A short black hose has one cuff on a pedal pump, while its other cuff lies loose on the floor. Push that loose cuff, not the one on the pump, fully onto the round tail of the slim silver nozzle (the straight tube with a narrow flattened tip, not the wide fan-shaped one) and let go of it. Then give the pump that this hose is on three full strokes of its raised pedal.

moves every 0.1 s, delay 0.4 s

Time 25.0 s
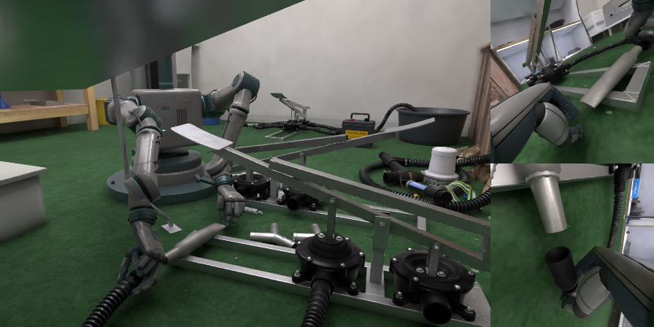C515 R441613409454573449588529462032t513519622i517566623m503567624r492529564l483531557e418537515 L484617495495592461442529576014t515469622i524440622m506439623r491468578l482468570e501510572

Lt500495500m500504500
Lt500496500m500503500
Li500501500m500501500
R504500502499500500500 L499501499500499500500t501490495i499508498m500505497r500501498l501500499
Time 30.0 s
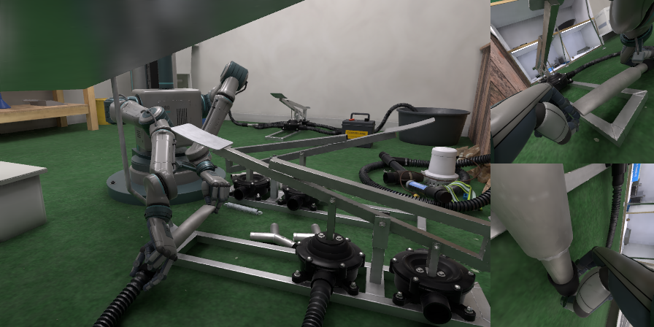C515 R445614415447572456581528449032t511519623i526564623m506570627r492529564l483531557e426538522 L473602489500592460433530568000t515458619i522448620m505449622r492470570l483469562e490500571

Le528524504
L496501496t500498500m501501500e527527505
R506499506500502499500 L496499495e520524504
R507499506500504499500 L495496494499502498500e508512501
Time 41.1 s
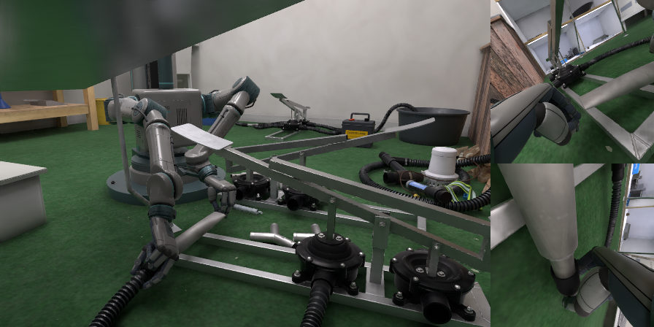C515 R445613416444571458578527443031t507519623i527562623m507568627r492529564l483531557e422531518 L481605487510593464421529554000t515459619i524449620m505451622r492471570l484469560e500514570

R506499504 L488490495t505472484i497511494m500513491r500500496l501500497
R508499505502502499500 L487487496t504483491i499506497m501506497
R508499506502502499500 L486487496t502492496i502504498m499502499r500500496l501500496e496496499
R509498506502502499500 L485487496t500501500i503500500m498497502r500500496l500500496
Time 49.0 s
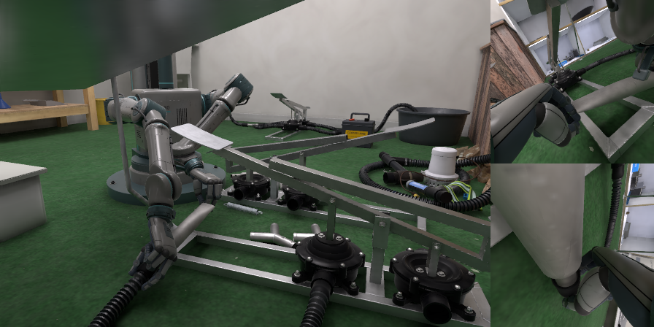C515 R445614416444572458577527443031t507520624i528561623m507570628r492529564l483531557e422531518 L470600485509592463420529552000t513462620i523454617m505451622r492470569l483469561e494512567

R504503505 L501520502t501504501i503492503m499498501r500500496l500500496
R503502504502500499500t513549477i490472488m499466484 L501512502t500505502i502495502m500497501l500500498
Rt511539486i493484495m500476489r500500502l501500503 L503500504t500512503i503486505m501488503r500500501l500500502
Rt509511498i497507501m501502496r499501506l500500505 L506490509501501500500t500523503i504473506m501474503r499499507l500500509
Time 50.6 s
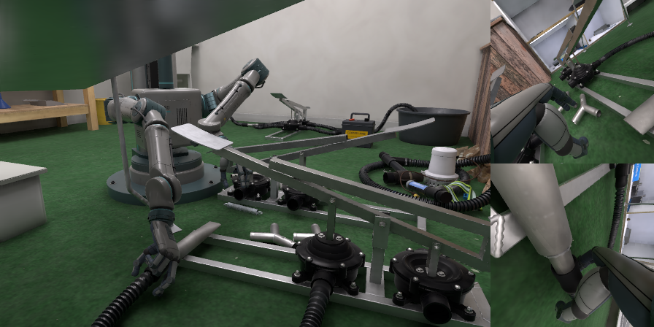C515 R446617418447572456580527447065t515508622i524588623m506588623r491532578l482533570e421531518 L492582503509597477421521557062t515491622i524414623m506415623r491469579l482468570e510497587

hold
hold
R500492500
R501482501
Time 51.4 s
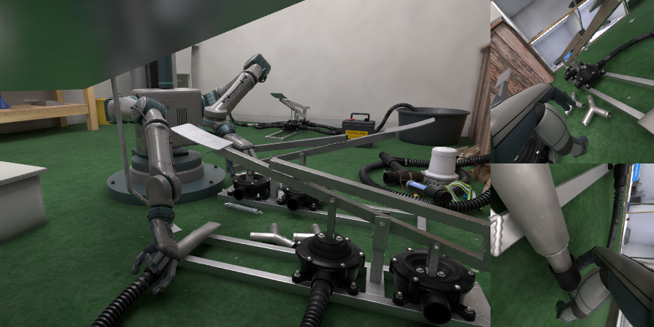C515 R446614418446572456580527447065t515508622i524588623m506588623r491532578l482533570e422530518 L496575505509598480421519558060t515490622i524415623m506415623r491469579l482468570e512492595

R482474541504501499500t500510500i500491500m500488500
R480480544505500499500i500490500m500488500
R480479544506501498500t499508501i500491500m500488500
R483473541506502498500t499505500i500490500m500488500
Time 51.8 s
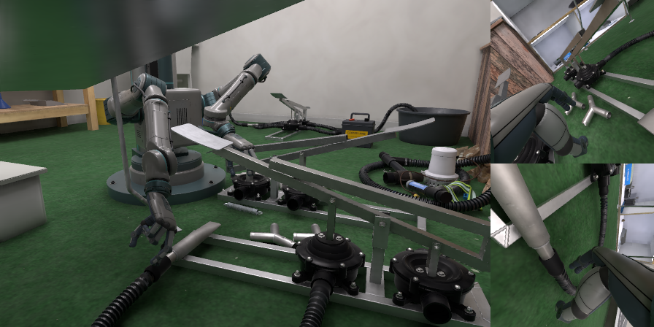C515 R443599425448574457581527448064t515508622i524588623m506587623r491532578l482533570e422512523 L496576505509598480421519558060t515490622i524415623m506415623r491469579l482468570e512492595

R487466536506503499500t500505500i500486500m500488500
R491460532506503500500t500505500i500492500m500494500
R495456527506504500500t500506500i500492500m500496500
R497453523507505501500t500511500m500499500
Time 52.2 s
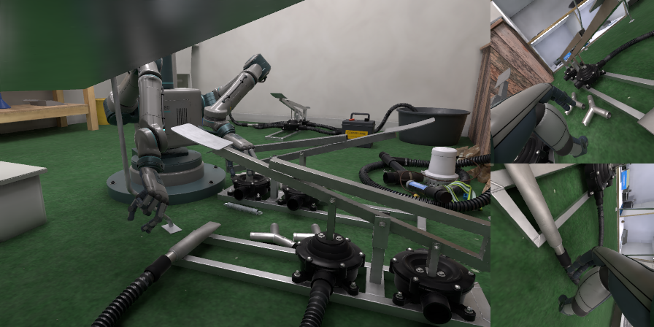C515 R434588443449577462581528449041t515518622i524576623m506572623r491532578l482533570e418490533 L496576505509598480421519558060t515490622i524415623m506415623r491469579l482468570e512492595

R499452520507505501500t501509498i499492499m500494498r500499498l501500500e490484528
R502450517506504501500t500504500i500499500m500499500r500500499l500500501e487486524
R504450515506504500500t501508497i499496499m500496498r500499499l501500500e484487517
R504449512506505500500t502517494i499492498m499493497r500499496l501499497e486489512
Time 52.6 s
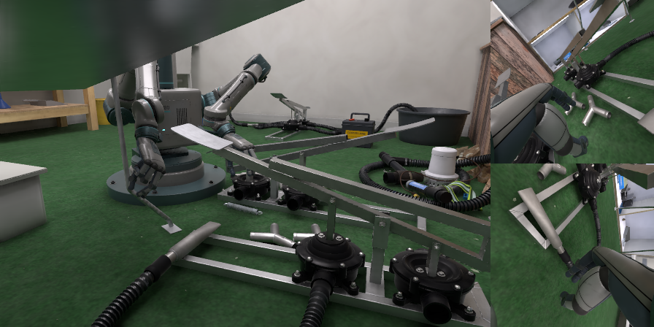C515 R431571456448580470579532447024t515525622i524564623m506563623r491532578l482533570e411476546 L496575505509598480421519558060t515490622i524415623m506415623r491469579l482468570e512492595

R508448511506506499500t499500501i500502501m500502501r500499500l500500501
R512451510506505498500m500505502r500500501
R519453507507505496500
R526457503507505493500
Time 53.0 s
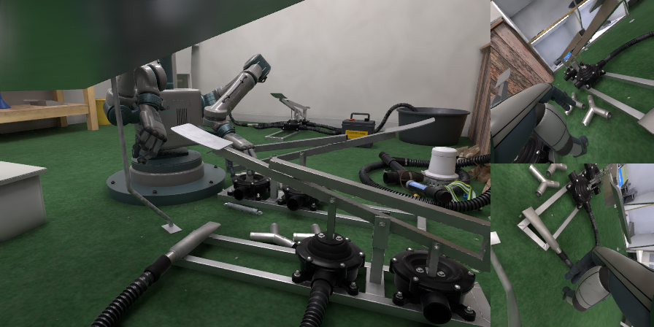C515 R431550464446582481575537445009t516535620i523559622m506559622r491531578l482532570e405469557 L496575505509598480421519558060t515490622i524415623m506415623r491469579l482468570e512492595

R535469496506504489500t500499500
R542481490505503486500
R545495486504502485500
R546503484503502484500
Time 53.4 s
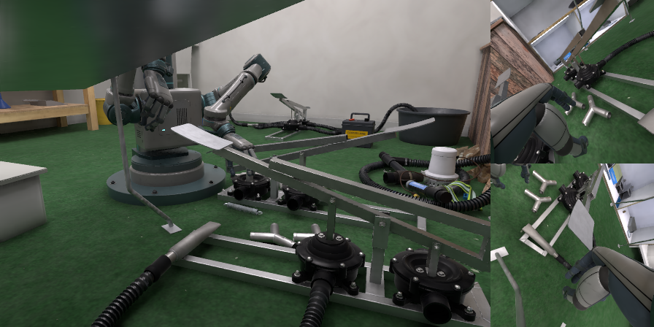C515 R438529468449586492573538443014t515533622i523562623m506562623r491531579l482532570e401467559 L496575505509598480421519558060t515490622i524415623m506415623r491469579l482468570e512492595

R544512484503502485500
R539518486502501487500
R527519491501501492500
R513518495500500496500
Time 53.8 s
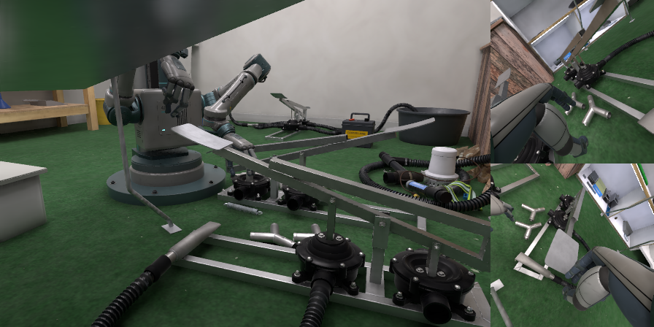C515 R457522465467594500577527443014t515533622i523562623m506562623r491531579l482532571e403471548 L496575505509598480421519558060t515490622i524415623m506415623r491469579l482468570e512492595

R503518499499500498500
R495522502
R490532504
R486550506501500501500
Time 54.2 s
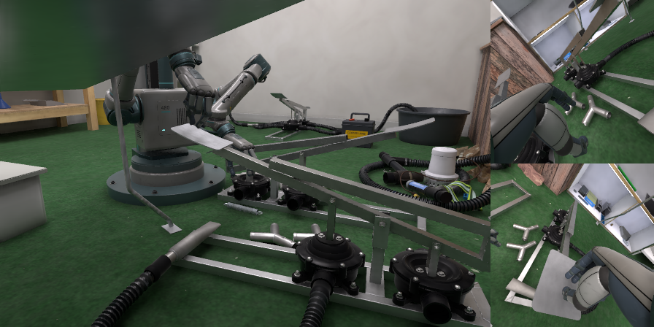C515 R472529460482598505580518442014t515533622i523562623m506562623r491531579l482532571e407478539 L496575505509598480421519558060t515490622i524415623m506415623r491469579l482468570e512492595

R486558506t500496502e501500501
R487561506e503504497
R488564505t501495502e504508492
R490565504t501494502
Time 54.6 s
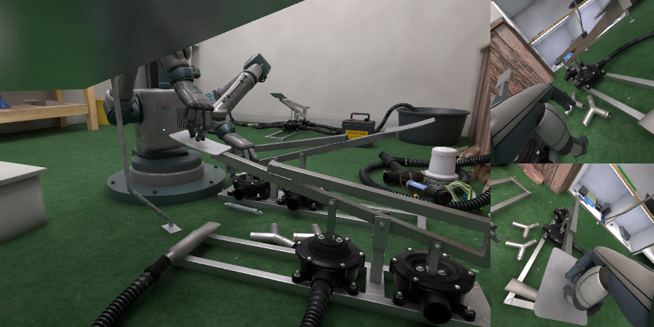C515 R470540461483598504580516442012t515535621i523562623m506562623r491531579l482532571e406477540 L496575505509598480421519558060t515490622i524415623m506415623r491469579l482468570e512492595

R493565503501500502500
R494564503t500495502
R495553503t500501500i501503500
R495540503
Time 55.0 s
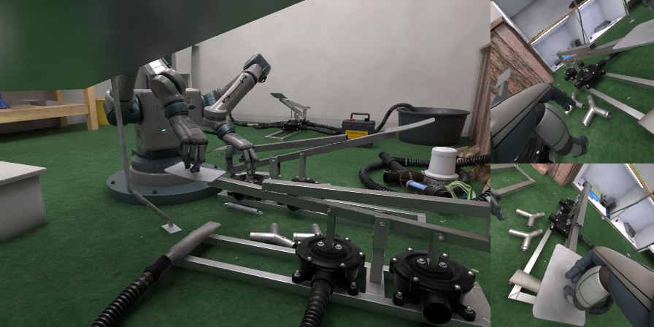C515 R465561463483599504580516442012t515535621i523562623m506562622r491531579l482532571e407478539 L496575505509598480421519558060t515490622i524415623m506415623r491469579l482468570e512493595

R496528503t500503499i501504501m501501500
Ri500505501
R495516504
Ri501507501
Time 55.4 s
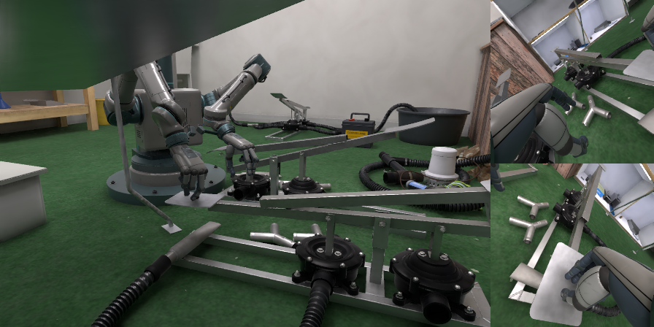C515 R465580463484599504580515441016t515530623i524560622m506562623r491531579l482532571e409483533 L496575505509598480421519558060t515490622i524415623m506415623r491469579l482468570e512492595

R495515503i501508501m500501501
R495507503i501508501m499501501
R495496504i501509501
R496478503
R498465502501499502500i501507501
R501457500i501507501
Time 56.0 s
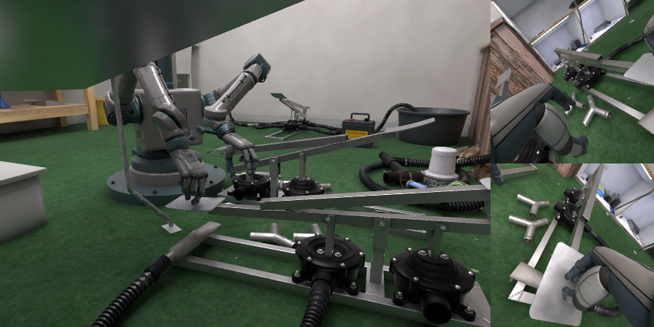C515 R465581463484599504580515441013t515532622i523559622m507562623r491531579l482532571e409485532 L496575505509598480421519558060t515490622i524415623m506415623r491469579l482468570e512493595

R504454499
R506453498501500501500
R509451496i500502500
R512452495i499496499e506500504
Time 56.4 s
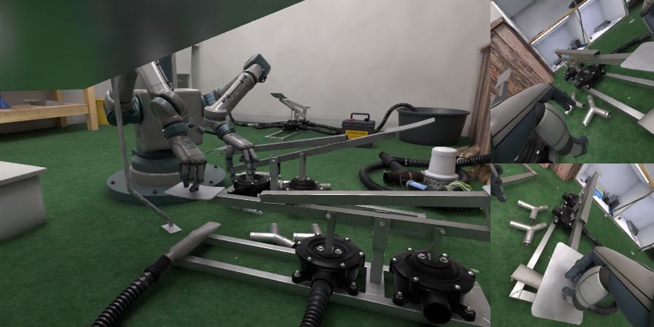C515 R464570463484599504580515442015t515532622i523562623m506563623r491531579l482532571e407480536 L496575505509598480421519558060t515490622i524415623m506415623r491469579l482468570e512493595

R513456494i499494499m500499499e508504500
R511466495e505505496
R507480496
R501498499
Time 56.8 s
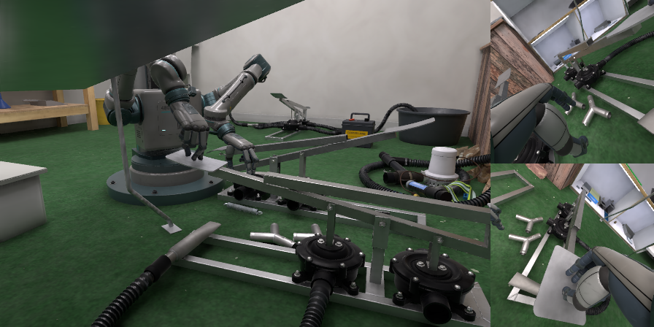C515 R467547462483598504580516442018t515533622i524568624m506563623r491531579l482532571e405477540 L496575505509598480421519558060t515490622i524415623m506415623r491469579l482468570e512492595

R496515502499500500500
R490531504
R486550506
R486558506501500501500t500497501
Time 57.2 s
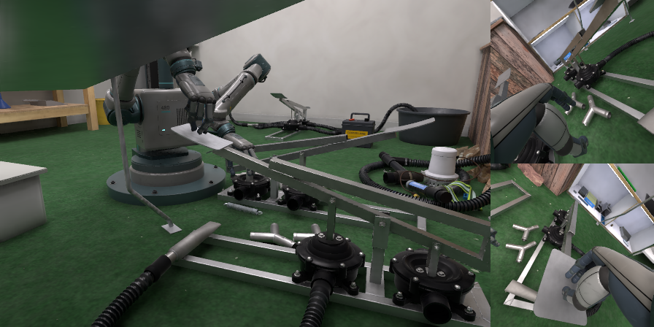C515 R472532460483598505580517442015t515533622i523563623m506562623r491531579l482532571e408478539 L496575505509598480421519558060t515490622i524415623m506415623r491469579l482468570e512492595

R487561505
R489563505t499496502
R491565504t499495502
R494565503t499496501i500501500r500500499
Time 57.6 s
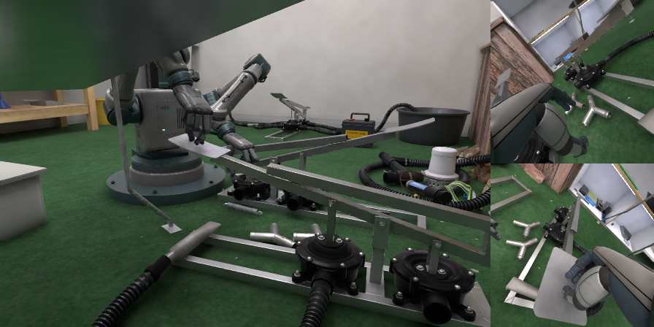C515 R469542462483598504580516442012t515535621i523563623m506562622r491531579l482532571e406476541 L496575505509598480421519558060t515490622i524415623m506415623r491469579l482468570e512492595

R494563503501500502500t500505498i500499500m500497499r500500498l501500499
R495554503t500501500i501503501m500501501r500500499l501500500
R496539503i501504501
R496519503i501507501
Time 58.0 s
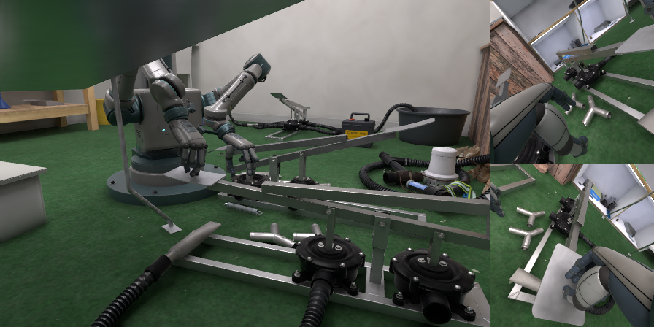C515 R465564463484599504580516442013t515534622i523561622m506562622r491531579l482532571e407479537 L496575505509598480421519558060t515490622i524415623m506415623r491469579l482468570e512492595

R496500504i501508501m501503501
R497479503i501508501m501503501e501491512
R498464502i501508502m501503501e499488516
R501456501e497488515
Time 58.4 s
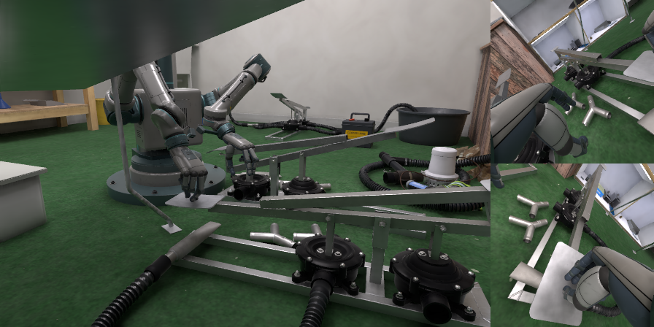C515 R465580462484599503580515441010t515534622i523557622m506560622r491531578l482532570e408484532 L496575505509598480421519558060t515490622i524415623m506415623r491469579l482468570e512492595

R504454499501499501500i501508502m500503502e498490512
R508452498e500493509
R510452496i500501500m499500500
R512452495t501500500i500496499m500498499
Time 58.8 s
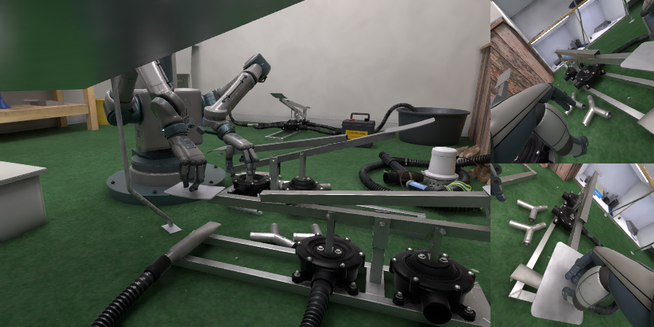C515 R464570463483599503580515442013t515533622i523560622m507562622r491531578l482532570e407480536 L496575505509598480421519558060t515490622i524415623m506415623r491469579l482468570e512492595

R513455494t502500500
R512466495500500500500i500497500
R508480496
R501499499
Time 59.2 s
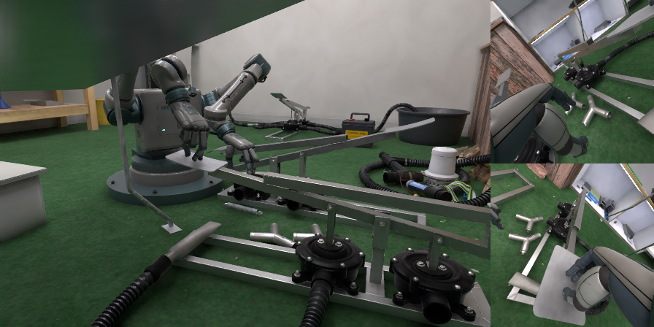C515 R467547462483598504580516442019t514532622i524567624m506564624r491531578l482532570e406477541 L496575505509598480421519558060t515490622i524415623m506415623r491469579l482468570e512492595

R495514502
R490530505t499500501
R487550506
R486558506t499497502
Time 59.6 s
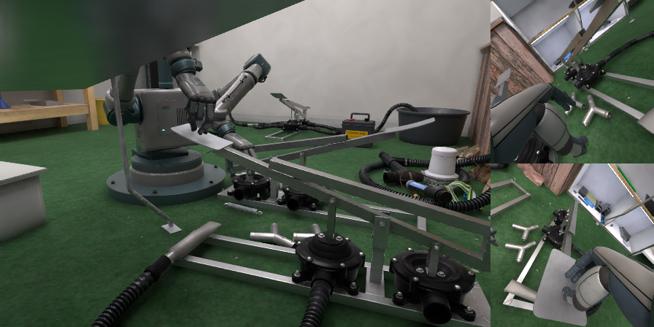C515 R472532460482598504580517442015t515533622i524563623m507563623r491531578l482532570e408478539 L496575505509598480421519558060t515490622i524415623m506415623r491469579l482468570e512492595

R487561505501500501500
R489564504t500496501
R492564504e507512489
R494565503t499495502
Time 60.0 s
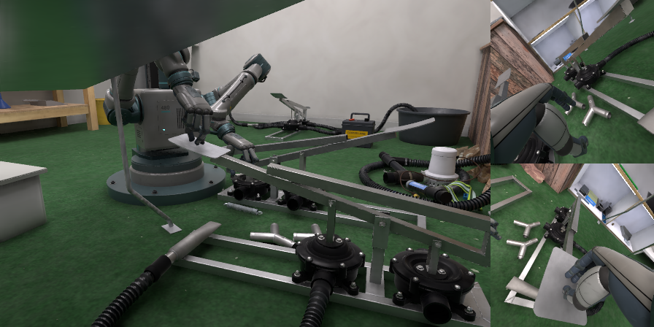C515 R469542462483598504580516442013t515535621i524563623m507563623r491531578l482532570e406476540 L496575505509598480421519558060t515490622i524415623m506415623r491469579l482468570e512492595

R494563503501500502500t500498501i500501500
R495553503t500501500
R496538503
R496519503i500504501
